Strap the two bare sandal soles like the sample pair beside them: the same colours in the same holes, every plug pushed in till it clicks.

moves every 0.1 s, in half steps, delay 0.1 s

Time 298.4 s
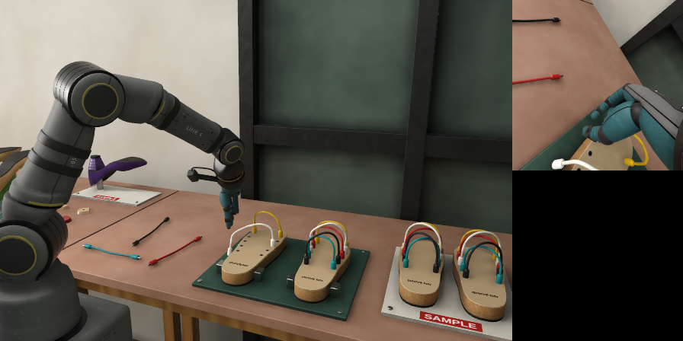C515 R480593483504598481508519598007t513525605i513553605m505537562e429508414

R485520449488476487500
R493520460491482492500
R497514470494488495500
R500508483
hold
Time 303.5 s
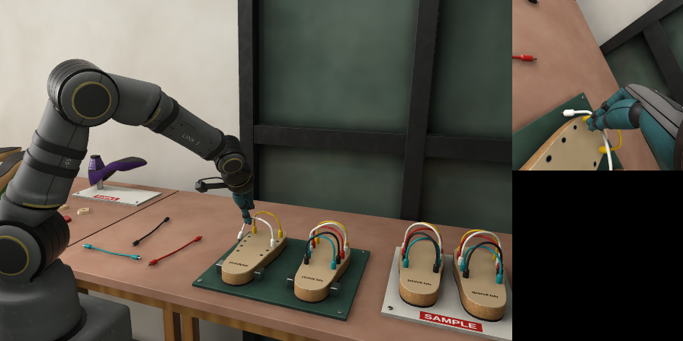C515 R492590485517599500516497599000t508537605i516539604m505538555e432509411

Rt507521492i503484492
Ri503483491
Rt508522491m500500499
Rt508523490i503482490
Rt509524490i504481489
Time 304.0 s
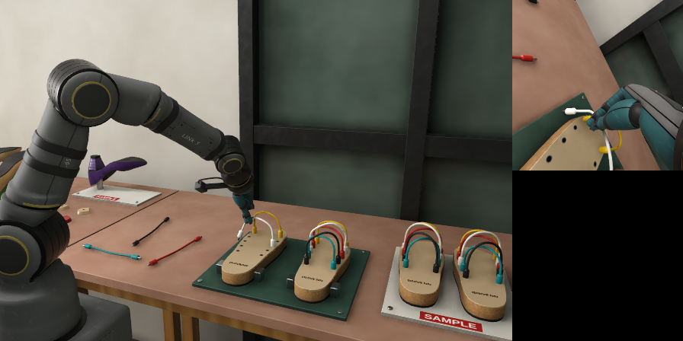C515 R492590484517599500516497599000t507539604i515538604m505538555e432509411

Rm500499499
Rt508523490
hold
hold
hold
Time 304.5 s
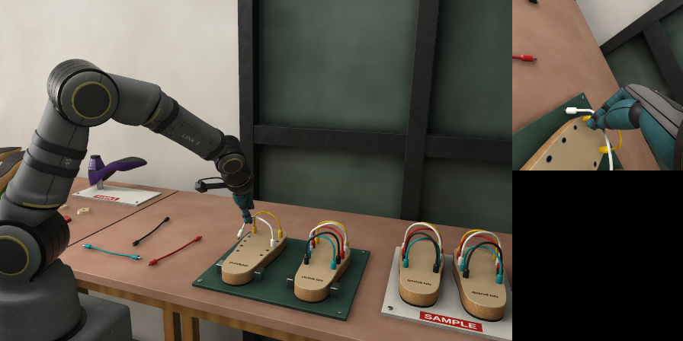C515 R492590484517599500516497599000t507540604i515536603m505539554e432509411

hold
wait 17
Ri503485491
Rm501499499
hold
hold
